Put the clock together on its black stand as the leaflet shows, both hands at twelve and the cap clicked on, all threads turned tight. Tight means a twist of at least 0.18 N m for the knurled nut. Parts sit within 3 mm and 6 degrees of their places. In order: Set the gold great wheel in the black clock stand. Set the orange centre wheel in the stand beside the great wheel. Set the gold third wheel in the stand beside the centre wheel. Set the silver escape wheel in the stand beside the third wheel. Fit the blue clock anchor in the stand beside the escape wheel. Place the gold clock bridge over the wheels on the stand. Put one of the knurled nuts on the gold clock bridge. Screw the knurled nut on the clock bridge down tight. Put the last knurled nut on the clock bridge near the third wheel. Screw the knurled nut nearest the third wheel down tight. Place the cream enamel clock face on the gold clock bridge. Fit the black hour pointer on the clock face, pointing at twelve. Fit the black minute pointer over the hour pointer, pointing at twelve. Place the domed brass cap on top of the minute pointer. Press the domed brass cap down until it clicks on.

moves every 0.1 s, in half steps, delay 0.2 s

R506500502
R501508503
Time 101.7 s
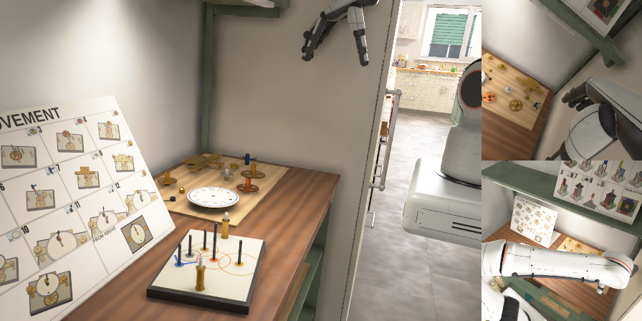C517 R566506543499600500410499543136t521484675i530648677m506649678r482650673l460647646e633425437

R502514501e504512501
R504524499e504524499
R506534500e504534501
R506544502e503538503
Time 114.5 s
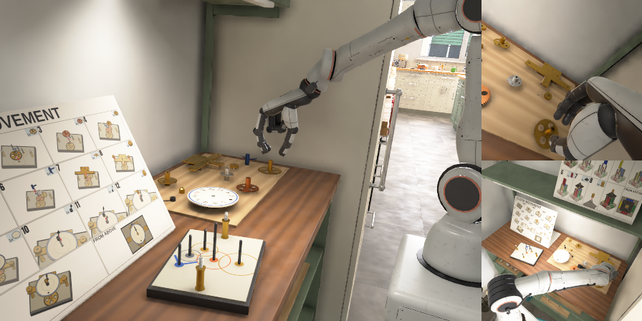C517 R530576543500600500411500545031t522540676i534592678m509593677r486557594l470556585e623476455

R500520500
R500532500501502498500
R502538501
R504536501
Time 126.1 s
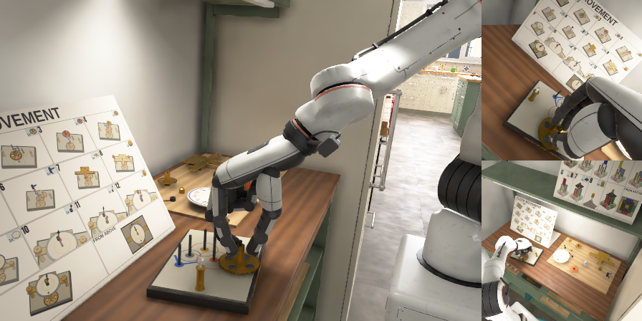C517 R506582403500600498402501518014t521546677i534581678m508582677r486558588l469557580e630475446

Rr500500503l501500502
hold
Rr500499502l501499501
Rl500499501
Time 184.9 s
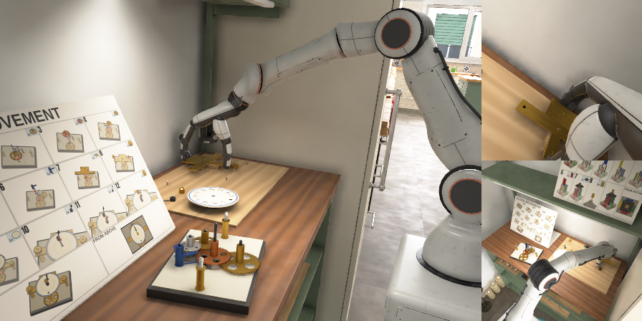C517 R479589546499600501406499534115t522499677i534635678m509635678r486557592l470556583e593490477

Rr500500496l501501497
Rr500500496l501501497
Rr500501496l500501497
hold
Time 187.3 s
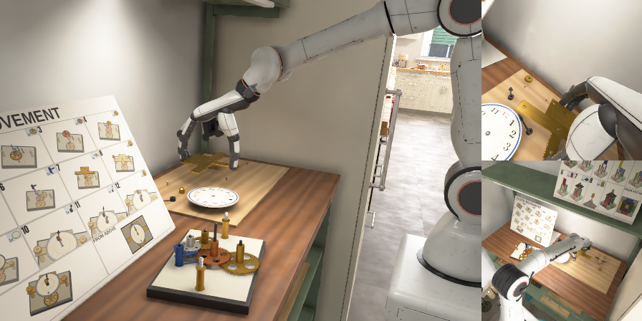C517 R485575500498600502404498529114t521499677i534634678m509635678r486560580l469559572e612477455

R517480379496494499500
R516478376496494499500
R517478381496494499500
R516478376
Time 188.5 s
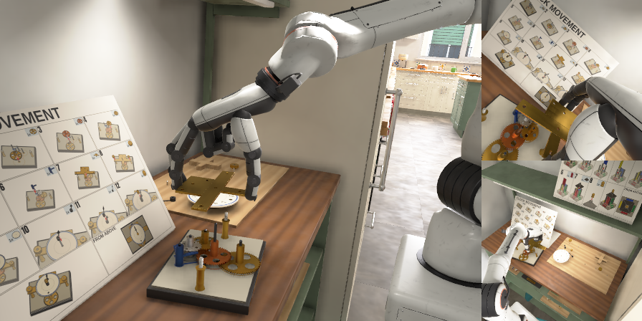C517 R493562419498600502402497519114t522499677i534634678m509635678r486561579l469559572e631475446

R506542460
R505530487
R503516499t499516501
hold
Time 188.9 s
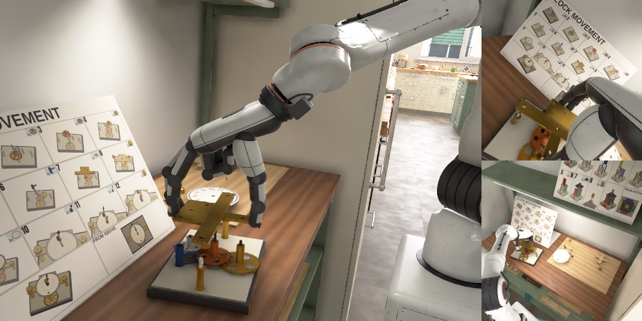C517 R494569405498600502402498518114t523499677i534634678m509635678r486561579l469559572e626475444

hold
hold
hold
hold
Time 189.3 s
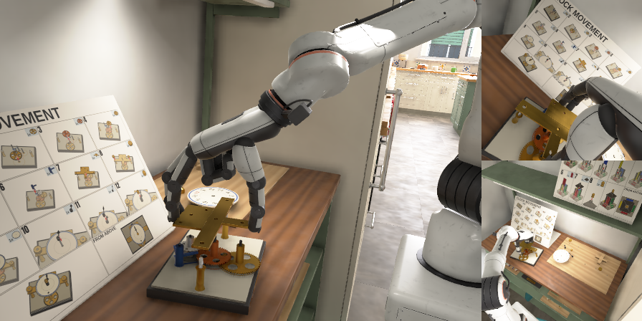C517 R494570405498600501402498517114t522499677i534634678m509635678r486561579l469559572e626475444

R503496503
hold
R503496503
hold
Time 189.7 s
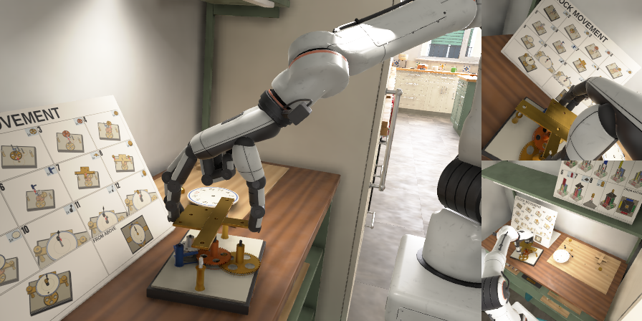C517 R494570405498600501402498517114t522499677i534634678m509635678r486561579l469559572e626475444

hold
R505500504497500501500
R505504504
R503510503
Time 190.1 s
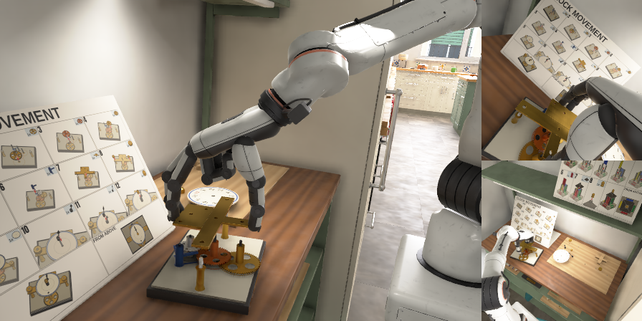C517 R494570405498600501402498517114t522499677i534634678m509635678r486561579l469559572e626475444

R503512503
R503516503
R504514501
R504510501
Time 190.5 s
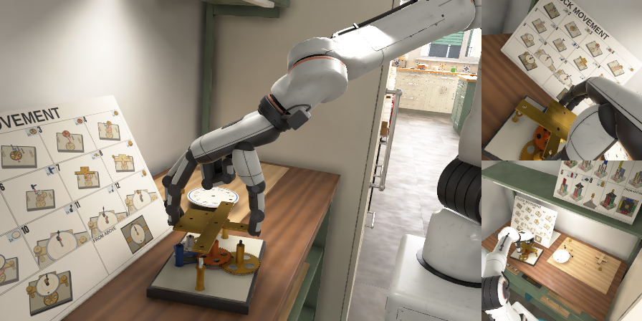C517 R494573406498600500402498518114t522499677i534634678m509635678r486561579l469559572e626475444

hold
hold
hold
R504498501
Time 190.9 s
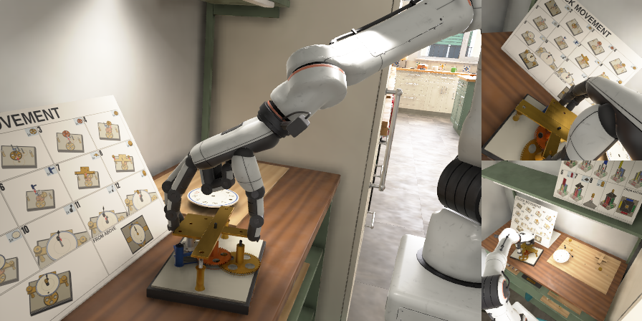C517 R494575406498600500402498517114t522499677i534634678m509635678r486561579l469559572e625475444

R504500499499500497500t501516501m499492500
R504506499
R502510501500500500500
R504512501
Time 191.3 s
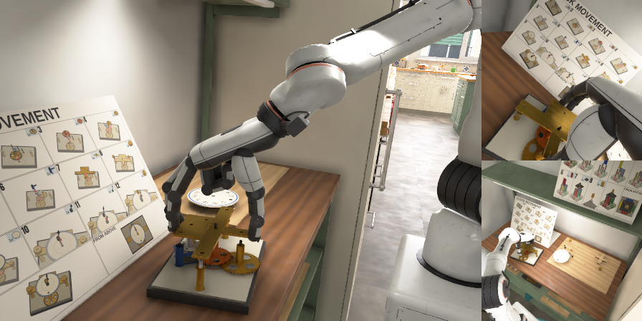C517 R494575406499600500402499518114t522499677i534634678m509635678r486561579l469559572e625475444

R504512501
R504512501
R504510501
R504506501
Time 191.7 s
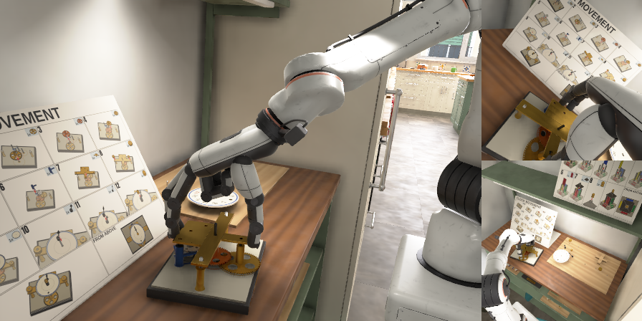C517 R494579406499600500402499517114t522499677i534634678m509635678r486561579l469559572e623475443

hold
hold
hold
R504498501t500508501i500496500m500496500
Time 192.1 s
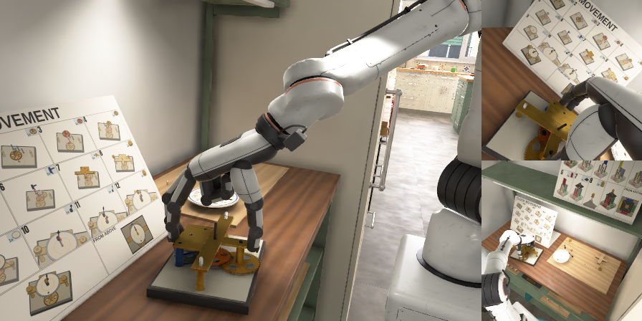C517 R494580406499600500402499518114t522499677i534634678m509635678r486561579l469559572e623475443

Rt499500500i500500501m500499500
Rt500499500i500501500m500501500
Rt500499500i500501500m500502500
Rt500498500i500502500m500502500
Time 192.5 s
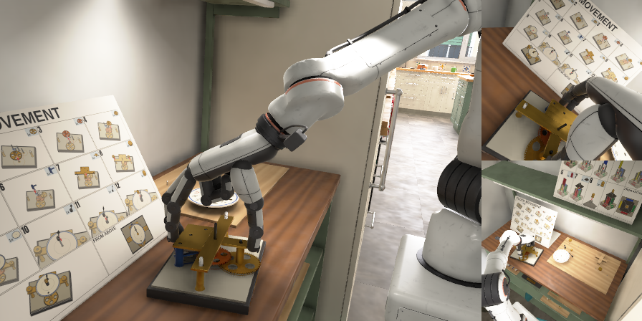C517 R494580406499600500402499517116t522498677i534635678m509635678r486561579l469559572e623475443

R504500501t500498500i500503500m500503500
Rt500493500i500506500m500507500r500500504l501498504
Rm500506500r500498505l500498504
Rr500497510l501497508
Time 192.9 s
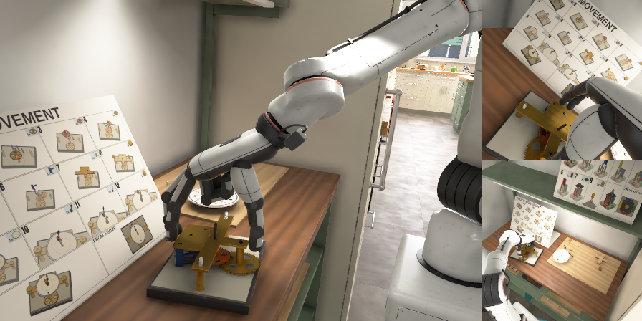C517 R494580406499600500402499517122t521495676i534639678m509638678r486561580l469559572e623475443

Rl500499505
Rr500500505l500500504
Rr500500503l500500502
Rr500500503l501500502
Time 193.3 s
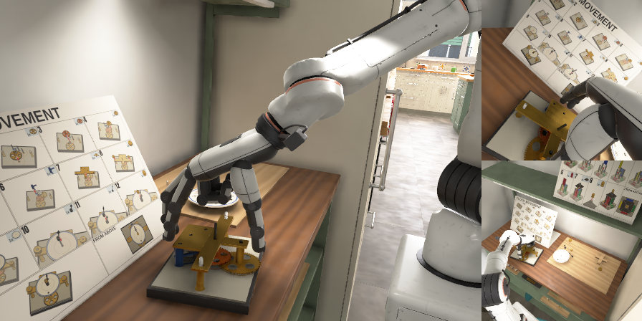C517 R494580406499600500402499517132t521489676i534643678m509643678r486558590l469556580e623475443

Rl501500502
Rr500499502l501500502
R504494501
R504484501l500499501
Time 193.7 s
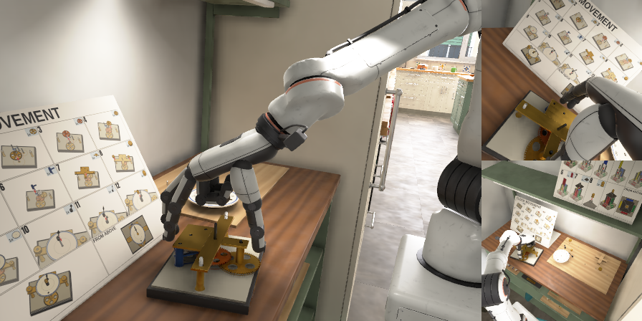C517 R494580406499600500402499517132t521489676i534643678m509643678r486558593l470556583e623475443

R504468501
R504452501
R504448501
R504462501
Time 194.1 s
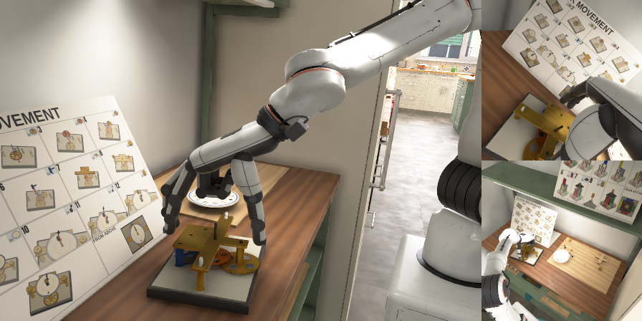C517 R495575406499600500402499518132t521489676i534643678m509643678r486557594l469555584e624475443

R502478501
R504492501
R504498501
hold
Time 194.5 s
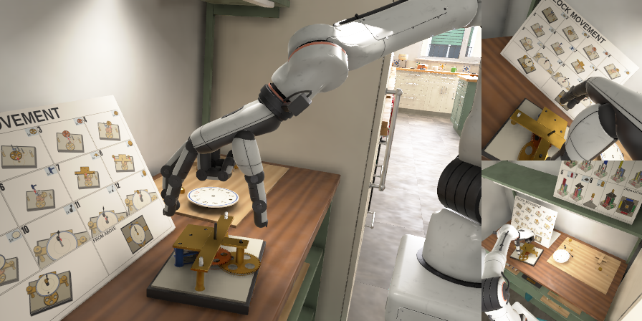C517 R494568406499600500402499517132t521489676i534643678m509643678r486557594l469555584e627475444

hold
Ri499501500m500498500
Rt500499500i496502500m499479498
Rt500497499i492504499m498440478
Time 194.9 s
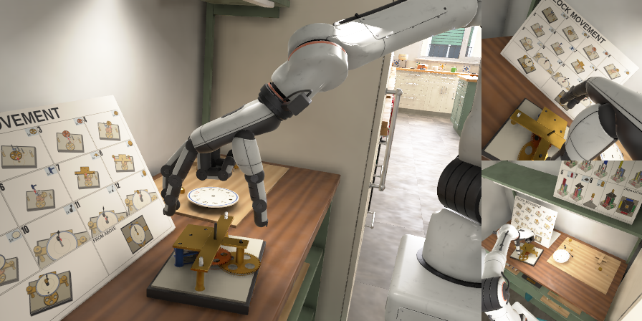C517 R494568406499600500402499517132t521489676i534643678m509643678r486557594l469555584e627475444

Rt500496499i491504499m499426444
Rt500496499i492503499m501449436
Rm502481454
hold
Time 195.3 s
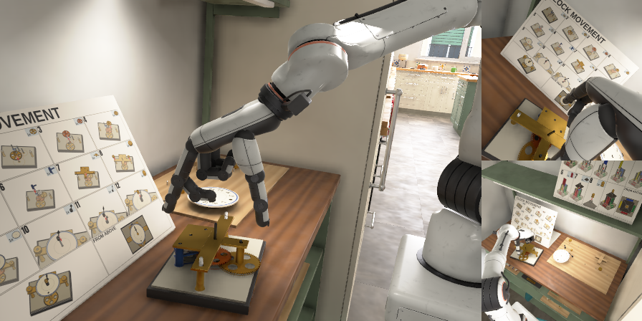C517 R494568406499600500402499518102t521486676i525648677m507570637r486557594l469555584e627475444

hold
hold
hold
R504486506
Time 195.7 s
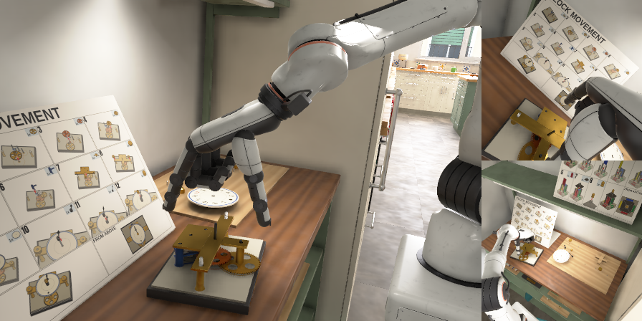C517 R494568406499600500402499518100t521484675i522648676m509562606r486557594l469555584e627475444

R504474512t500503501i499490502
R504472535t500508501i499485502
R507480560500502500500t500511501i500483501
R508492575500504500500t500512500i500487500
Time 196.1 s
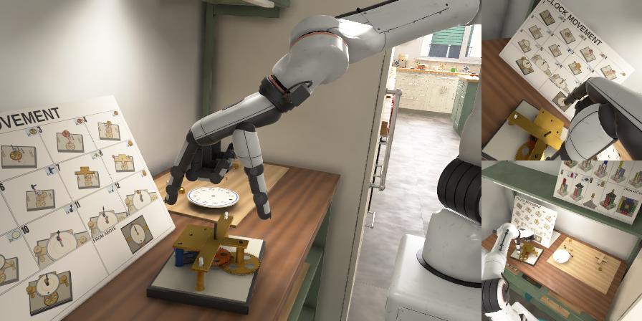C517 R494564407499600500402499517095t521486676i521642677m509562606r486557594l469555584e628475445

R508504581502504501500t500512500i500488500
R507512583501504503500t500512500i500487500
R509512584501504503500t500513500i500487499
R509512584502506501500t500512500i500488492
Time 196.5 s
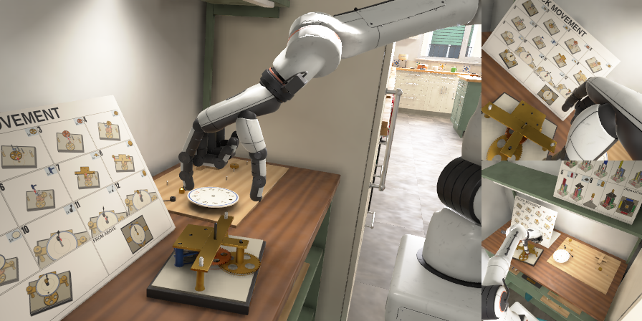C517 R495564423499600500402499520069t521502677i521623678m509562606r486557594l469555584e633475446

R509512584t500511500i501488483
R508512581502504501500t500510497i502489481
R508510581501504503500t500510491i502490488
R509512584502504501500t501511482i502491495
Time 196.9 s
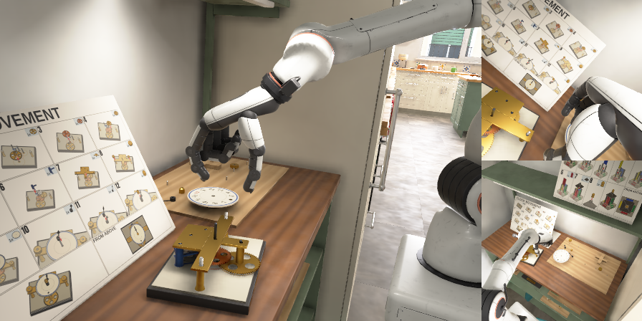C517 R496566441498600500403498523045t521517676i522604665m509562606r486557594l469555584e636475446

R508514586502504501500i500498499
R508512586502506501500t501507488i500497500
R508512586t501509494
R509512584502504501500t499500502i500497499m500500499r500500499l501500500
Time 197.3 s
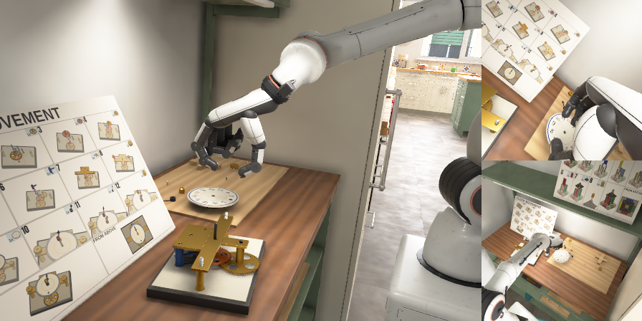C517 R497569459497600500403497525028t523530659i524596656m509562606r486557594l469555584e636475445

R509512584502504501500t500497500i500499500r500501500
R510512586503504503500t501500499
R510512586503504503500
R511514584502506501500t501504499m500500501
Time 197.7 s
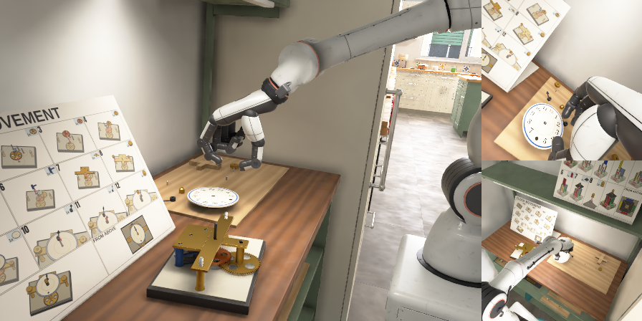C517 R498571476497600500404497528025t523532657i524594656m509562605r486557594l470555584e633475445

R508512586t500504499i500498499
R509514584502504501500t500506498i501496498m500500498r500500497l500500498
R511514584502504501500t500501499i500499499m500501500r500499500l500500501
R513516585502504501500t500501500i500501500m500500501r500500501l500500501
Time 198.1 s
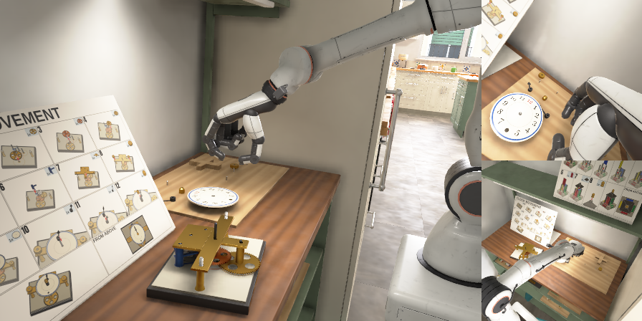C517 R499574494496600501405496531019t524537655i524593656m509562606r486557594l470555584e628475447

R511514584502506501500
R511514584i500501501
R510514586502504501500
R511516584502504501500
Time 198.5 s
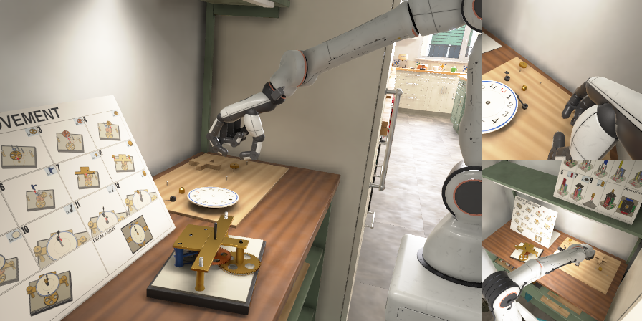C517 R500577512496600501406496534017t524539654i524593656m509562606r486557594l470555585e622475451

R511516584501504503500
R511514584501504503500
R511516584502506501500
R509524577502506501500
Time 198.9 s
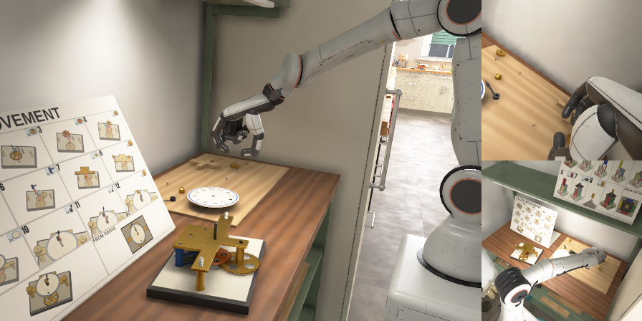C517 R501579530495600501407495536017t524539654i524594657m509562606r486557594l470555585e615477459

R508532568
R507532545
R507530522
R506518506
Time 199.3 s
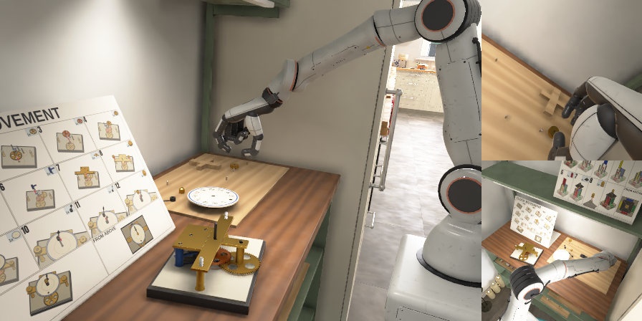C517 R502584545495600501408495539017t524539654i524594657m509562606r486557594l470555585e609480468

R504508499502502501500
R504502499
hold
R506504502
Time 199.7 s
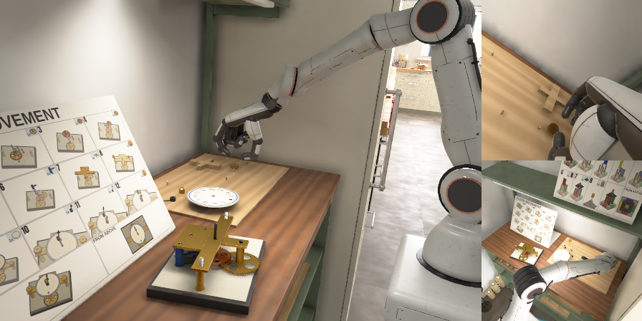C517 R502587546494600502408494539017t524539654i524594657m509562606r486557594l470555585e607481470

hold
hold
R504510501
R503520499
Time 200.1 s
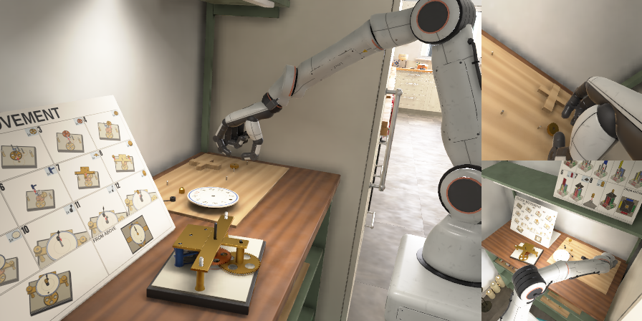C517 R502587547494600502408494540017t524539654i524594657m509562606r486557594l470555585e608481470

R503532499
R504536501
R504532501
R506524502
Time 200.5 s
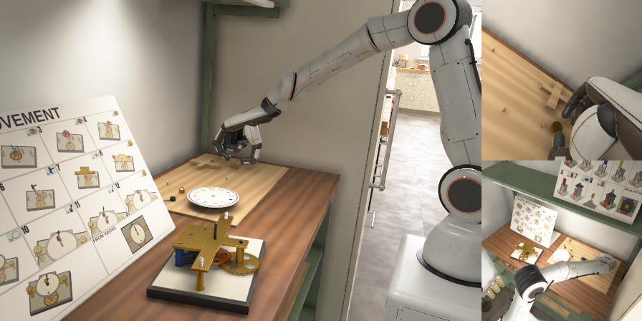C517 R501592546495600502408494540017t524539654i524594657m509562606r486557594l470555585e607482471

R506514502
hold
hold
Rt500503501i500497500
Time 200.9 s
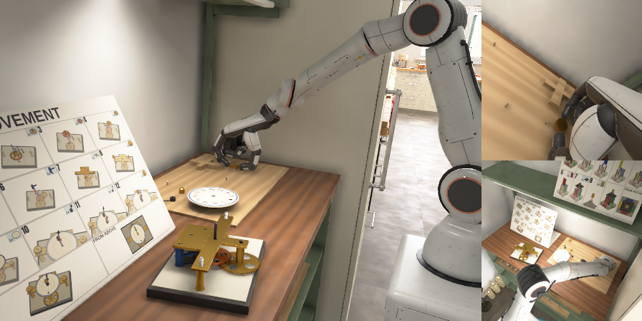C517 R501595546494600502408494540017t524539654i524594657m509562606r486557594l470555585e605483472

Rt500505501i500495500
Ri500495500
Ri501495500
Rt501502500i501495500
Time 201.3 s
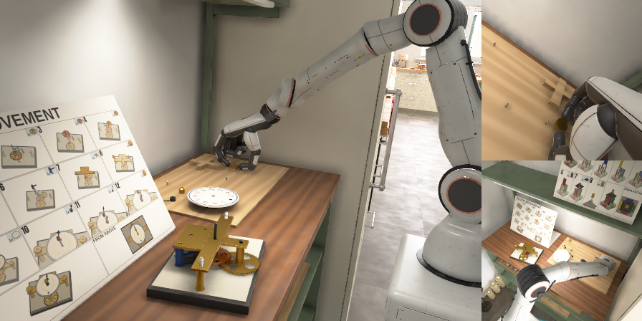C517 R501595546494600502408494540012t524543655i524591657m509562606r486557594l470555585e605483472

Rt500498499i500498499m500500499r500500499
Rt500501498i500497498m500500496r500500497l500501497
Ri500498498m500499495r500500496l501500496
Ri500498499m500500495r500500496l501501496
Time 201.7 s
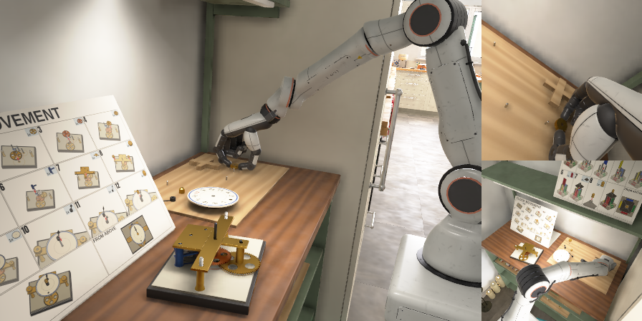C517 R501595546494600502408494540011t524543655i525588657m509562605r486557594l470555585e605483472

Rm500500496r500500496l501501496
Rt501502500m500501497r500501496l500501497
Rm500501497
R506502500
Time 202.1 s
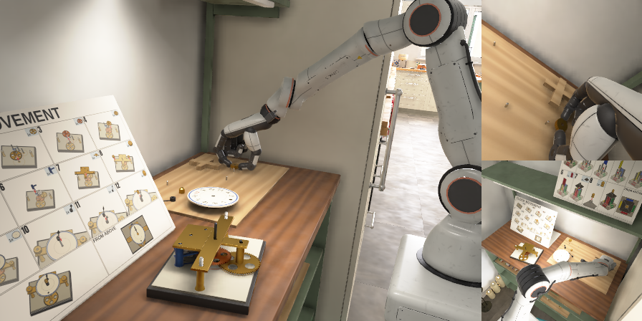C517 R501596546494600502408494540010t524543654i525587656m509561599r486557588l470557579e605483472

R506496500
R504490501
R504486501
R506484502
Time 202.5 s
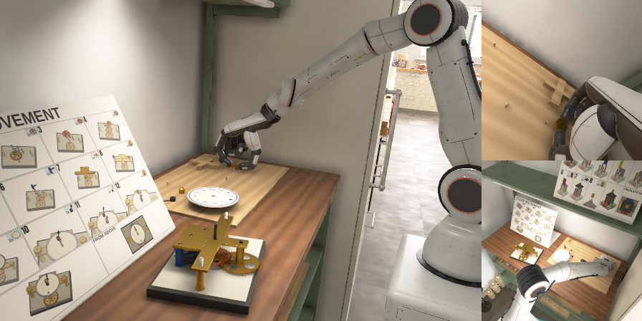C517 R502594546494600502408494540011t525543654i525587656m509562596r486558586l470557578e605482472

R506482502
R506484502
R506490502
hold
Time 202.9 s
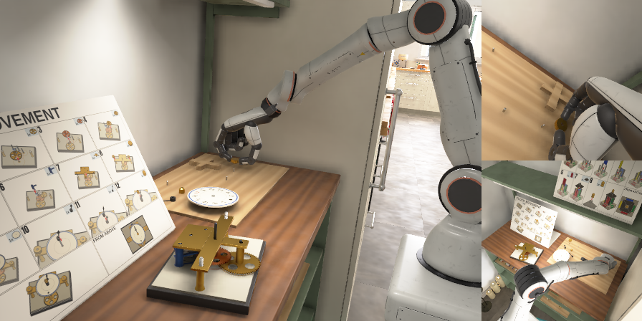C517 R501591546494600502408494540010t525543654i525587656m509562596r486558586l470557578e606482471

hold
hold
hold
R504504499
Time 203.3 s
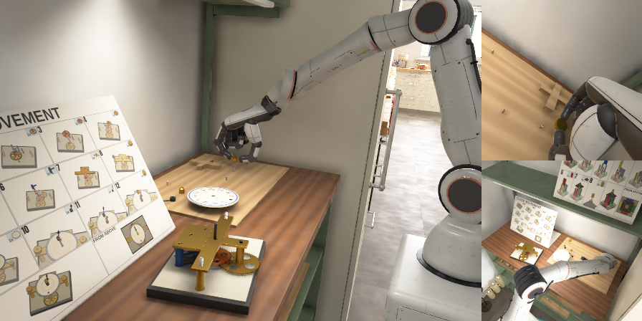C517 R502589546494600502408494540010t525543654i525587656m509562596r486558586l470557578e607481470

R504506499
R504506499
hold
hold
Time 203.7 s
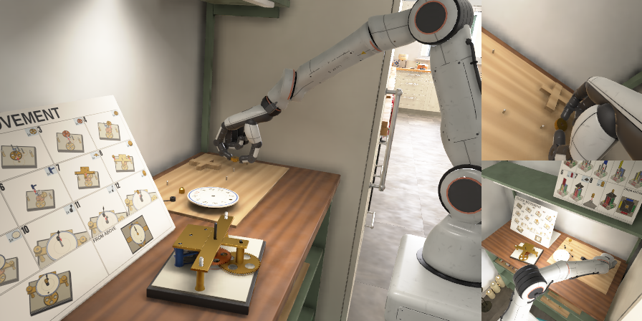C517 R501590546494600502408494540010t525543654i525587656m509562596r486558586l470557578e607482470

R505492493500498500500
R504484482500494500500
R501482454500484500500
R499488425500474500500
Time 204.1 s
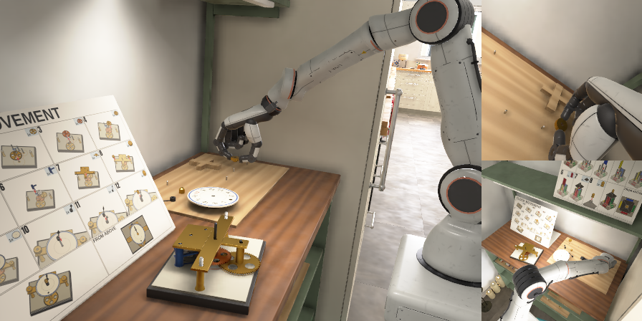C517 R501588545494600502408494539010t525543654i525587656m509562596r486558586l470557578e607481470

R497486399500468500500
R498486385498462499500
R498486380498460499500
R496486380497460501500t500503499i500497499r499501499l500500499
